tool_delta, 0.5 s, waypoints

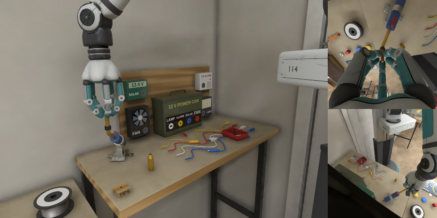R -176 135 572, 0 100 0, 88 0 -47, 17, tips 0 -16 146, 16 -5 146, 10 13 146, -10 13 146, -15 -5 146. Camera 1194, -1 23 97, 100 4 0

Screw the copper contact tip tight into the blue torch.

R500500499500500492493t500504500i496501500m497497500r502497500l504502500
